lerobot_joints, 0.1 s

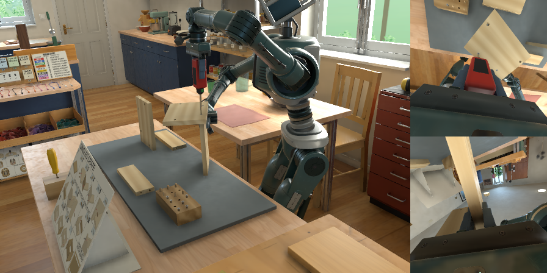R joints 55 45 -93 105 5 27 50, 375 26 190, 3 100 -2, -100 3 2, 18. L joints 136 36 -107 106 -53 92 92, 381 131 433, 2 0 -100, 46 -89 1, 42. Torso joints 440. Base. Camera 332 1534 737, 3 -93 -37, -100 -1 -5
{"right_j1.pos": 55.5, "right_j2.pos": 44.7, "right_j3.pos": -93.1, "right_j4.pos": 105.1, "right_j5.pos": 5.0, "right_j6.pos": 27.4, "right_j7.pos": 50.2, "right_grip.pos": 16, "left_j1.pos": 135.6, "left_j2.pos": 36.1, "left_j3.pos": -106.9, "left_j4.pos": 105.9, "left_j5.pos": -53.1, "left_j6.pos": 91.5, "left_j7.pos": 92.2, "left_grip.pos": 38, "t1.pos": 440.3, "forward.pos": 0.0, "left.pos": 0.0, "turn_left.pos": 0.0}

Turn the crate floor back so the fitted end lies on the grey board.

{"right_j1.pos": 56.4, "right_j2.pos": 44.4, "right_j3.pos": -93.9, "right_j4.pos": 104.3, "right_j5.pos": 4.3, "right_j6.pos": 29.1, "right_j7.pos": 50.6, "right_grip.pos": 0, "left_j1.pos": 136.0, "left_j2.pos": 35.7, "left_j3.pos": -105.7, "left_j4.pos": 104.5, "left_j5.pos": -51.9, "left_j6.pos": 93.8, "left_j7.pos": 89.3, "left_grip.pos": 29, "t1.pos": 440.1, "forward.pos": 0.1, "left.pos": -0.1, "turn_left.pos": 0.0}
